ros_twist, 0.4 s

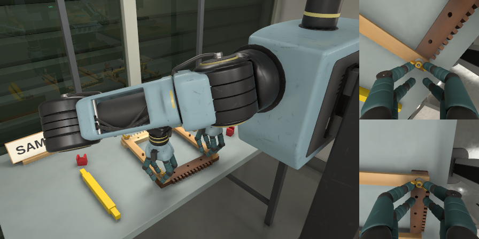R 351 -55 54, 0 1 -100, -100 1 0, 16, tips 18 -16 131, 19 16 131, -19 15 131, -19 -16 131. L 358 162 54, 0 0 -100, -87 -50 0, 15, tips 18 15 131, 19 -16 131, -19 -15 131, -19 15 131. Base. Camera -173 542 641, 65 -57 -50, -65 -76 1

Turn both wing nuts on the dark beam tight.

right_twist: {linear: {x: -0.002, y: 0.000, z: 0.013}, angular: {x: -0.01, y: -0.01, z: 0.04}}
right_gripper: {position: 0.012}
right_thumb: {thumb_x: 0.001, thumb_y: 0.003, thumb_z: 0.000}
right_index: {index_x: 0.000, index_y: 0.000, index_z: 0.000}
right_middle: {middle_x: 0.000, middle_y: 0.000, middle_z: 0.000}
right_ring: {ring_x: 0.000, ring_y: 0.000, ring_z: 0.000}
left_twist: {linear: {x: -0.001, y: 0.000, z: 0.013}, angular: {x: 0.00, y: 0.00, z: 0.05}}
left_gripper: {position: 0.013}
left_thumb: {thumb_x: 0.000, thumb_y: 0.000, thumb_z: 0.000}
left_index: {index_x: 0.000, index_y: 0.003, index_z: 0.001}
left_middle: {middle_x: 0.000, middle_y: 0.000, middle_z: 0.000}
left_ring: {ring_x: 0.000, ring_y: 0.000, ring_z: 0.000}
cmd_vel: {linear: {x: 0.000, y: 0.000}, angular: {z: 0.000}}
